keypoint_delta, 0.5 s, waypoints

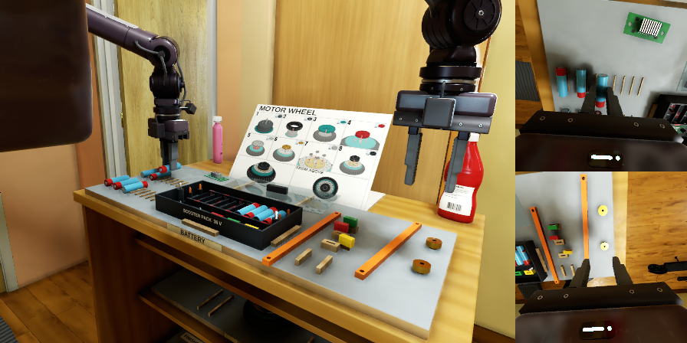R 248 123 437, 0 100 0, 81 0 -59, 40. L -229 217 839, 0 100 0, 81 0 -59, 17. Base. Camera 280, 1 26 96, 100 -3 0

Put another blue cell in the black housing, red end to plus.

R500500499 L554451439499497500527500479 B500500500
